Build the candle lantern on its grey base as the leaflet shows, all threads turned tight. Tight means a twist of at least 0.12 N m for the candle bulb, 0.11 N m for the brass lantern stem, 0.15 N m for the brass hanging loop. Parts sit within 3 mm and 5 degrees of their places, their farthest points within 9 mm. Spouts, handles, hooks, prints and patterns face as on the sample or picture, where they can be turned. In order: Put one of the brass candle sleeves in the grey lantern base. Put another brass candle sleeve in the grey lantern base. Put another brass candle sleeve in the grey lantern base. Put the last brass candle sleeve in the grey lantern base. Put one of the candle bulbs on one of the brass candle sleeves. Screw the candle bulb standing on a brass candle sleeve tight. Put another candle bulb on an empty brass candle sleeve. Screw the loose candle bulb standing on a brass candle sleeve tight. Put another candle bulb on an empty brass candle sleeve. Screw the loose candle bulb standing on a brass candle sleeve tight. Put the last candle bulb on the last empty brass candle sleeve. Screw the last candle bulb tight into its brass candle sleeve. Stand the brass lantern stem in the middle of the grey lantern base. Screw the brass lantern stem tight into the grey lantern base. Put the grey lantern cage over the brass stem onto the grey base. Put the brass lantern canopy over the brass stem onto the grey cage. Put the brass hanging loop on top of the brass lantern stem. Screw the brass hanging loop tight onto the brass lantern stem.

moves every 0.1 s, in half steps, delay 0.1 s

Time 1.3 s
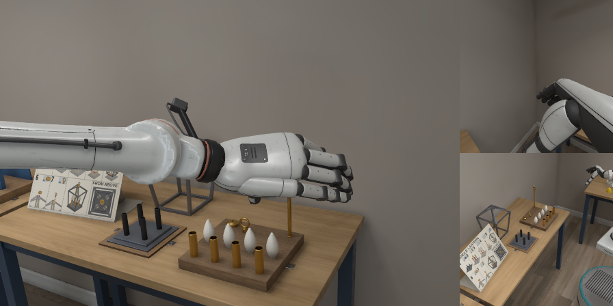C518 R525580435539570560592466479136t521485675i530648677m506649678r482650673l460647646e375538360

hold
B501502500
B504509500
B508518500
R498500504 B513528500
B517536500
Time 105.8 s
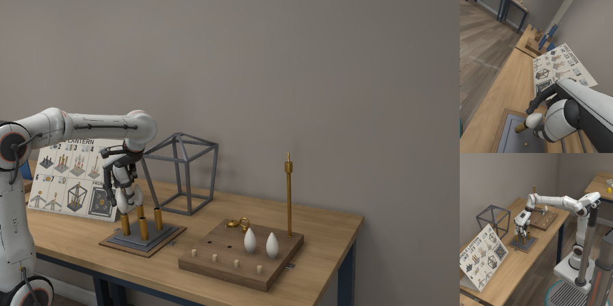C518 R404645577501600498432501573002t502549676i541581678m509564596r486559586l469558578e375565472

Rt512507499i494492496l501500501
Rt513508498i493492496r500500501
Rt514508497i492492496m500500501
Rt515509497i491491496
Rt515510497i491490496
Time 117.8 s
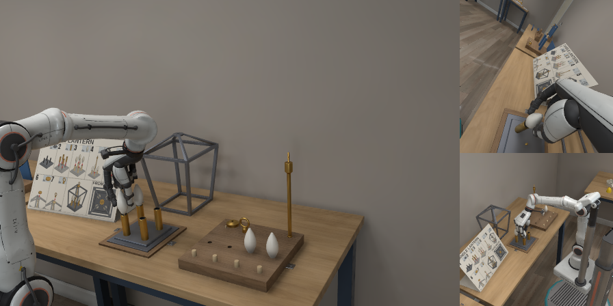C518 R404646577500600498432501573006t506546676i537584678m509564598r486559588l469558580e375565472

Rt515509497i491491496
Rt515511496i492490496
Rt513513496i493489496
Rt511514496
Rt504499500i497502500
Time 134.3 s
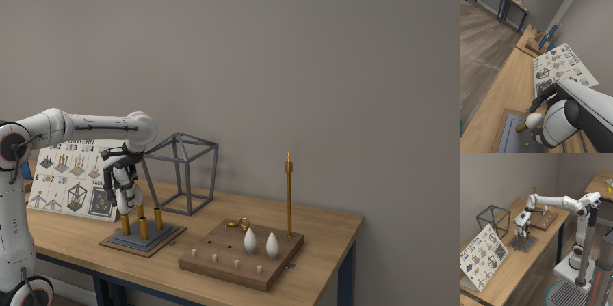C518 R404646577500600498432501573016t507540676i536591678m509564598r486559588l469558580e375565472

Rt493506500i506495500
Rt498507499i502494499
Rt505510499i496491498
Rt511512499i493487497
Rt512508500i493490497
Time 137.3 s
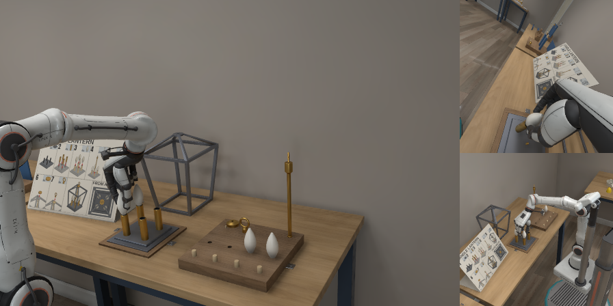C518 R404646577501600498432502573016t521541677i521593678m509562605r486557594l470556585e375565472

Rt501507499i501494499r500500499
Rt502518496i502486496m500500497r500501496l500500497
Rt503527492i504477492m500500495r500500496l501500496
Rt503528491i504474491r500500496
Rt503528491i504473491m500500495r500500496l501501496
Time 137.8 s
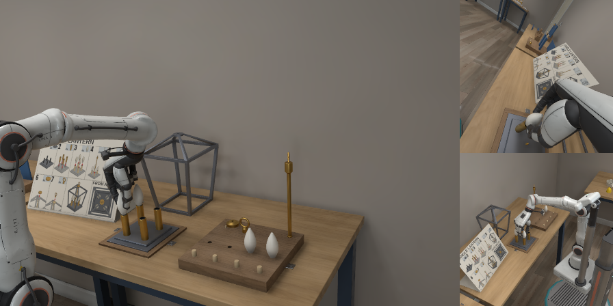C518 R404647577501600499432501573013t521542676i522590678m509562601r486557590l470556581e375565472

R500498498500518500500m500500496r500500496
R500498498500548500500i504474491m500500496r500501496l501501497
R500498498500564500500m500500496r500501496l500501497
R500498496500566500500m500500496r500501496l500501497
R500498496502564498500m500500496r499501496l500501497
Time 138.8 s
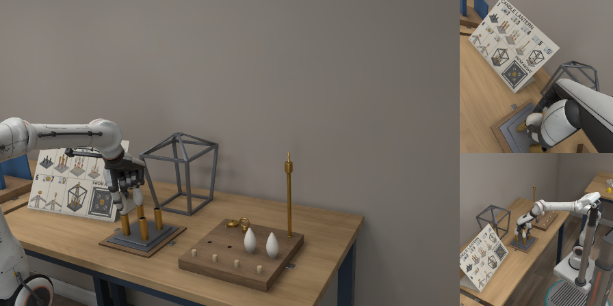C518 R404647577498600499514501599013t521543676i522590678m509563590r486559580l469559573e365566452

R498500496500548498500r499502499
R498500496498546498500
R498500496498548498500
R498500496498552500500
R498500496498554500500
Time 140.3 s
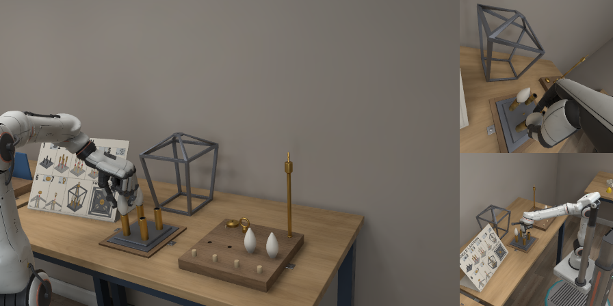C518 R404646577499600502599500512013t520544676i522591678m509564589r485561579l469559572e371565464

R498500496498532502500
R498500496498532500500
R498500494498534502500t506526492
R498500494498534502500
R498500494498534502500
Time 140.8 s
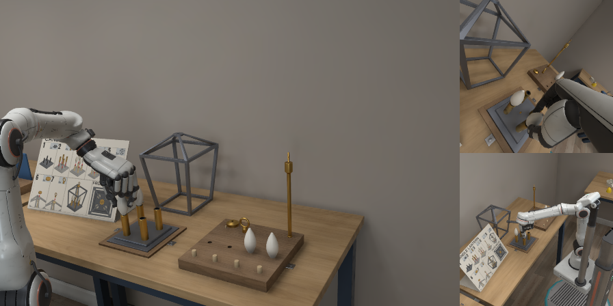C518 R404647578499600502598501482012t519544676i522591678m509564589r485561579l469559572e371565474

R498500494498534502500
R498500494498528502500t509526492
R500498496500498500500
Rt513526492
hold
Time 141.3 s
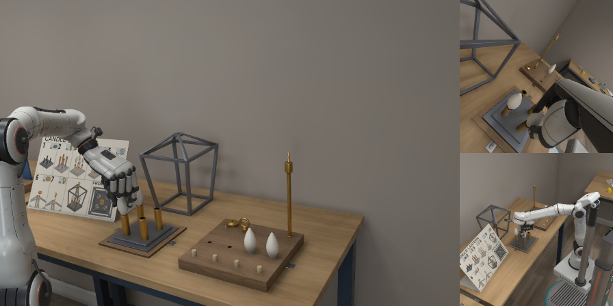C518 R405646578500600502595501469012t517543676i523590678m509564589r485561579l469559572e371566480

hold
hold
R500472496t511524493i502476492
R502446496t505511497i501489497
R512424490506500498500t496499500i501501500
R528424482510494496500t492495500i501505501
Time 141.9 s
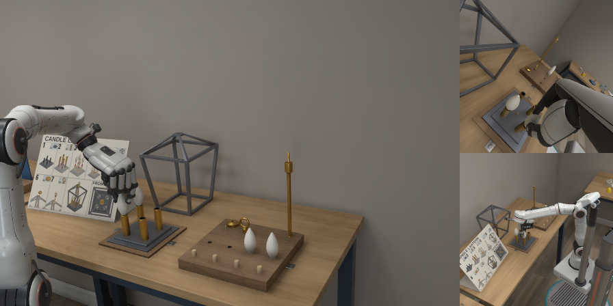C518 R405639578500600503595501469004t524548675i523584677m509563589r485561579l469559572e371565477

R548446471514484494500t495492501i500509502
R562478467516476490500t500490501i499509501m500499506r500498505l501498504
R573496461518476486500t503488501i499512500m500499508l500498504
R579502457520476482500i499509500m500499508r500497509l501497508
R573504461516474480500i499505500m500500509r500499506l500499505
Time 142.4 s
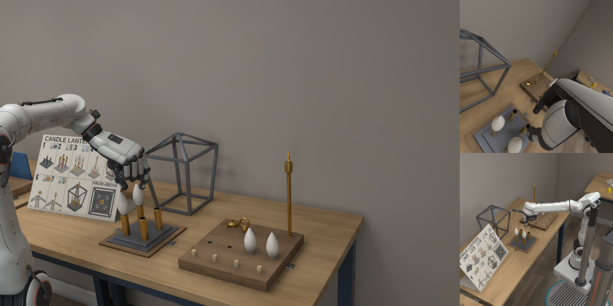C518 R419630572506599516599497484022t519536676i523597678m509562594r486559583l469558575e370565459

R564504467510472480500t501498500i499501500m500500508r500500505l501500505
R568506467502470480500m500500506r500500503l501500502
R579508463498468482500r500500503l501500502
R587508461494468484500r500500503l500500502
R591506459492470484500m500500501r500499502l500500502
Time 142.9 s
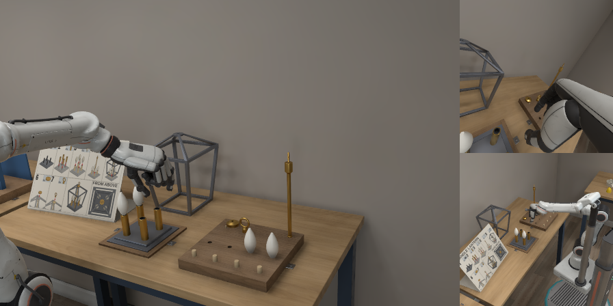C518 R439631563515596525598482512030t521531677i521602678m509562604r486558591l469556582e362568442

R589506461490470484500r500499502
R587508461490470486500l501499501
R575506465492474488500l501499501
R566502469494480488500
R562502473494482490500
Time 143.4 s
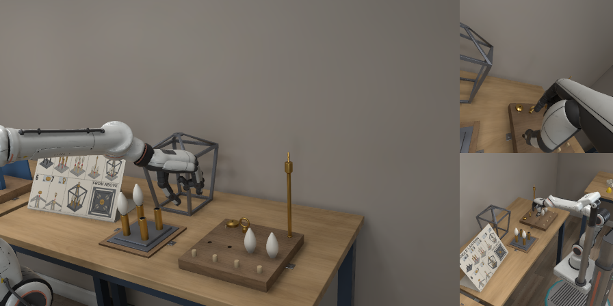C518 R462633553519596521587474541030t521531677i521603678m509562605r486557594l469556584e354568447

R560504475492482492500
R556504475490482496500
R554502477490484498500
R556504477490482500500
R556506477486476504500
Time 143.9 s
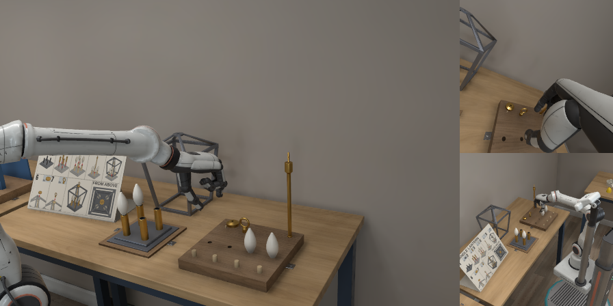C518 R478634546520597516577475558030t521531677i521603678m509562605r486557594l470555585e358566456

R562510475484472506500
R570522473484476510500
R574538471486478514500
R568552475488480516500
R556558477490482512500
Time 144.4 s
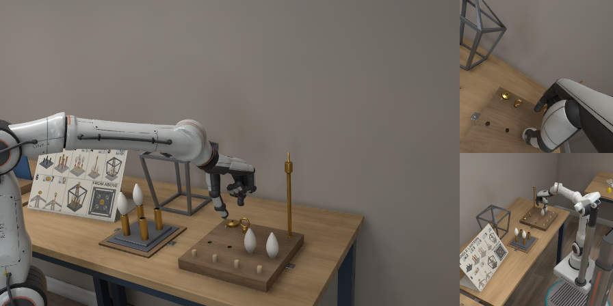C518 R495639539509599505563490577030t521531677i521603678m509562605r486557594l470555585e378565468

R540554483492488508500
R524546490496492506500
R510538496498496502500
R502528498
R498512498
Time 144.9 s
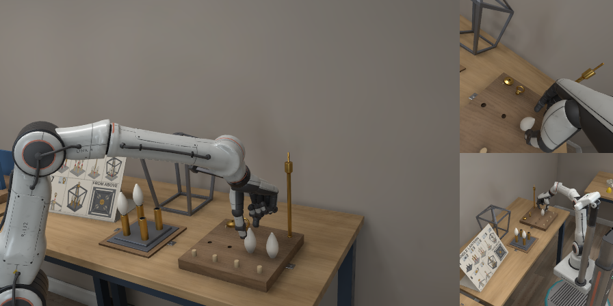C518 R505654536499600499554501584030t521531677i521603678m509562605r486557594l470555585e396569473

hold
hold
hold
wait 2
R496498500
hold
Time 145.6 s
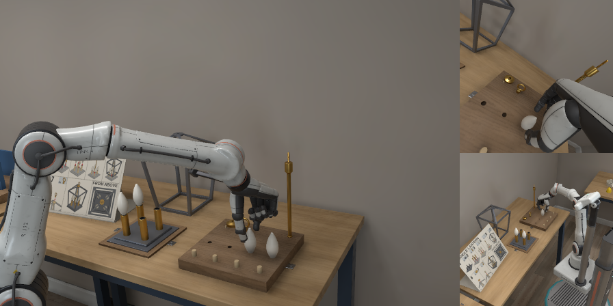C518 R505655535500600500554500584030t521531677i521603678m509562605r486557594l470555585e396569473

hold
R498514500t501501500i500498500
R500528502t501505500i500494500
R500532502
R498524500t500505500i500494500
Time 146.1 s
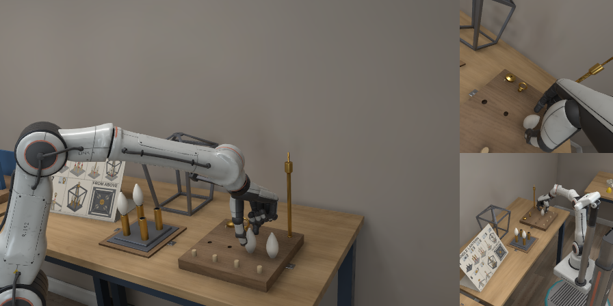C518 R505660536500600499554501584024t522535677i522598678m509562605r486557594l470555585e397569473

R498516498t500504500i500494500
R498508500t500504500i500494500
R498502500t500504500i500494500
Rt499504500i500494500
Rt500502499i500496499
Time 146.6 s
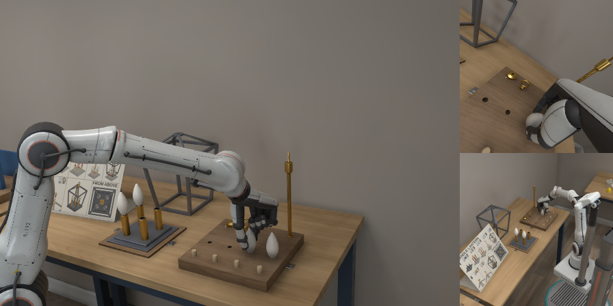C518 R505663536500600500554500584016t522539677i522591679m509562605r486557594l470555585e398569474

Rt501507498i501492497m500500497r500500497l501501498
Rt501512497i501489496m500499495r500500496l501501496
Rt501513497i501489497r500500496
Rt501513497m500500495r500500496l501501496
Ri502489497m500500495r500500496l501501497
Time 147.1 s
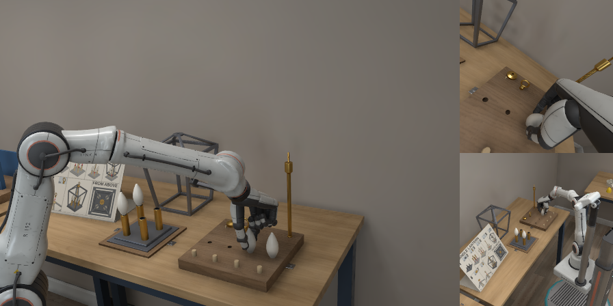C518 R505663536500600500554500584015t521540676i522590678m509561601r486557590l470556581e398569474

R498494498r500501496l501501497
R496474500m500500496r500501496l500501497
R492450504500498500500m500500496r500501496l500501497
R474436516500490500500
R454430529500480500500m500500496r500501496l500501497
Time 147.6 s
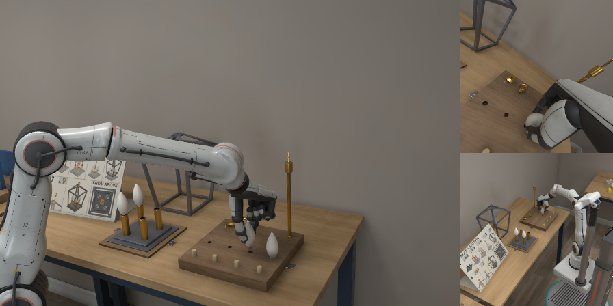C518 R504656537500600500553500585015t521540676i522590678m510562594r486558584l470558576e396569473

R441432537500476500500
R435438541500474502500m500501497r499501497l500501497
R431452545500472502500m500502498r499502498
R429466545500470502500
R429482545500466502500
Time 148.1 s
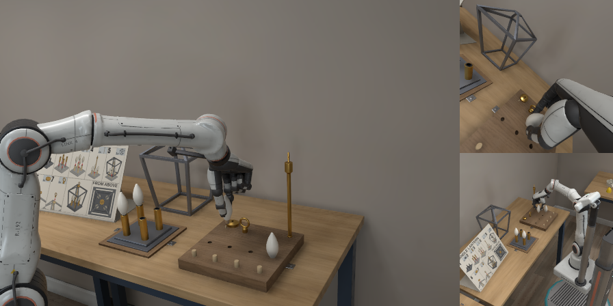C518 R487640548501600499531500595015t521540676i522590678m510563589r486560580l469560572e388567472

R429492545500464502500
R423496551500462502500
R419498553500464502500
R417500553500464504500
R417502551500464504500
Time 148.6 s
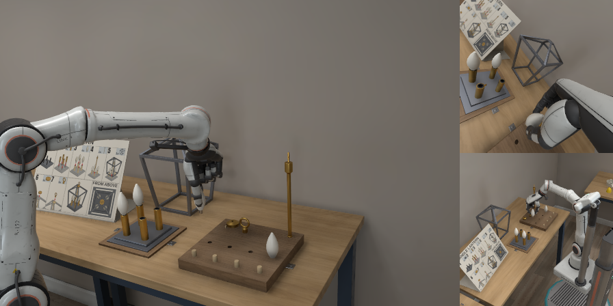C518 R466638561502600499498501600016t521540676i522590678m510564589r486560579l469560572e384566473

R417502551502464502500
R421500549502464502500
R429500545500464502500
R439502541500466504500
R437500541502472504500
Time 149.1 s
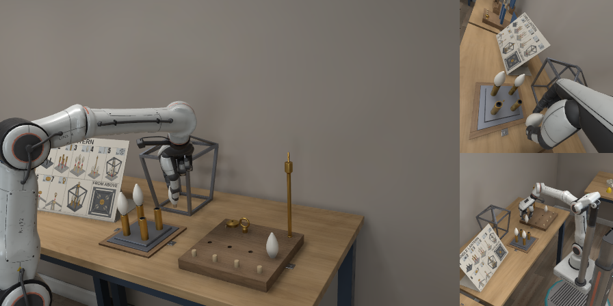C518 R445638574502600498465502594016t521540676i522590678m510564589r486560579l469560572e384566476

R435502541500476502500
R444502533500480502500
R458504525502482502500
R474512514502488502500
R486518508
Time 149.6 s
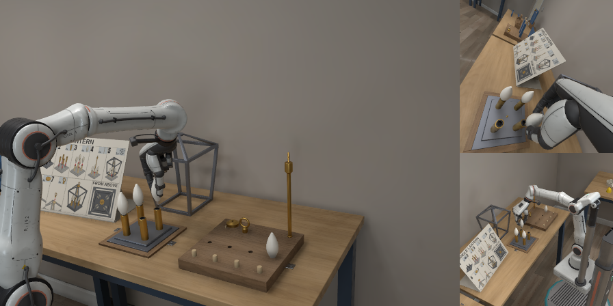C518 R431639584501600499446502584016t521540676i522590678m510564589r486560579l469560572e385567481

R494514502t502513497i501489497r500501500
hold
hold
hold
hold
hold
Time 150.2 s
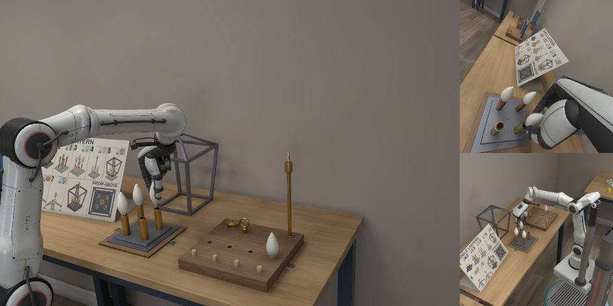C518 R430642584501600499446501584016t522540676i522590678m510564589r486561580l469560572e385567482

hold
R502498498
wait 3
R498500498
R498502498
R498506498
R498508498
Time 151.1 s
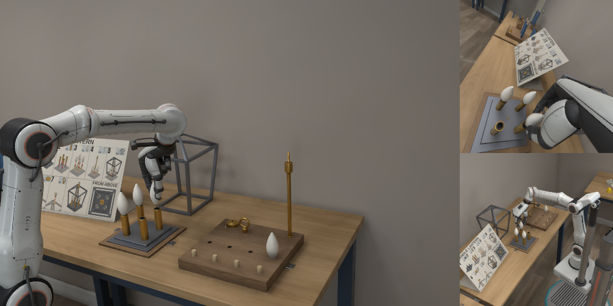C518 R430642585500600499446501584016t522540676i522590678m510564589r486561580l469560572e385567482

R500508498
R500510498
R500510498
R500508498
hold
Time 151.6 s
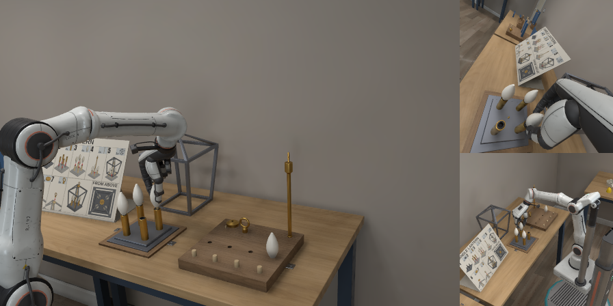C518 R430645585501600499446501584015t522540676i522590678m510564589r486561580l469560572e386568482

R500498498
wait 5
R498498496t500508498i501493498m500500502r500500501l500500501
Rt500496500i500504500m500500503r500499503l500499502
Rt499495500i502504500m500499504r500499504l501499503
Rt492497500i508502500m500499504l501499503
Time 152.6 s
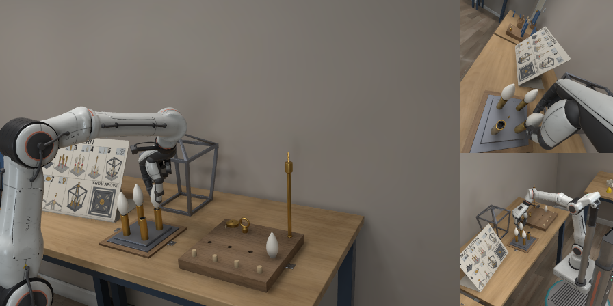C518 R430645585501600499446501584017t521540676i521591678m510564590r486560581l468559573e386568482

Rt484503500i515497500r500500503
Rt480508500i518492500m500500503l501500502
Rt486510500i513491500r500499502
Rt496511500i504490499m500500502r500499502l500500502
Rt506513499i496488497
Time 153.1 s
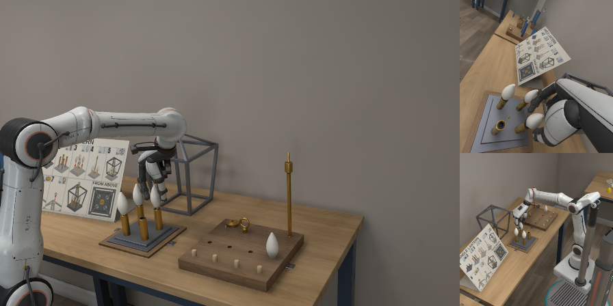C518 R430645585500600499446501584011t501543676i542587678m510563596r486559585l469558577e386568482

Rt511513499i493487497m500500501
Rt512509500i494491498m500500501r500500501
Rt512508499i494492497
Rt513508499i494493497m500500501
Rt514508498i493493496l501499501
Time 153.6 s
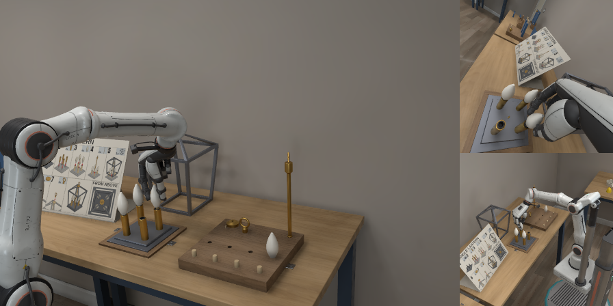C518 R430645585500600499446501584005t504546677i538582678m510563597r486559587l469558578e386568482

Rt515509497i492493496r500500501
Rt515510497i491492496
Rt515512496i492490496m500500501
Rt513513496i493489496
Rt512515496
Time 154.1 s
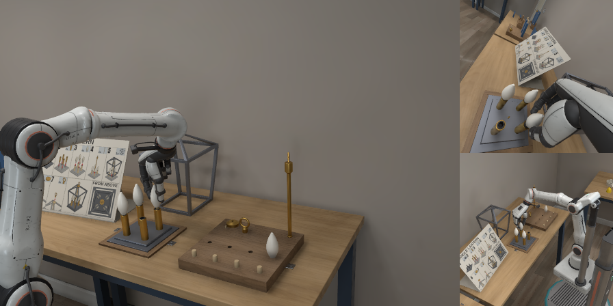C518 R430645585500600499446501584014t516540677i526588678m510563598r486559588l470557579e386568482

Rt504500500i496502500
Rt502497499i499504500
Rt501496499i500505500
Rt495497500i505503500
Rt487501500i512499500
